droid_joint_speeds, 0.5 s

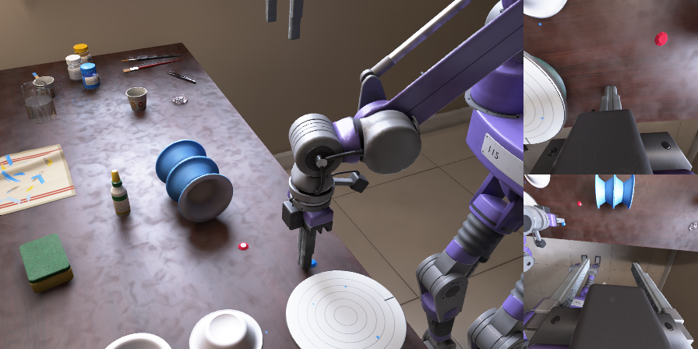R joints 9 12 89 1 84 -9, 480 -255 340, 0 0 -100, 0 -100 0, 80. L joints -18 49 129 -2 85 18, 544 -9 15, 0 0 -100, 0 -100 0, 0. Torso joints 317. Camera 848 476 630, -33 -73 -60, -91 41 1

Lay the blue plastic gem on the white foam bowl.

[0.00, 0.00, 0.00, 0.00, 0.00, 0.00, 0.00, -0.02, -0.07, 0.09, 0.00, 0.00, 0.02, 1.00, 0.000]
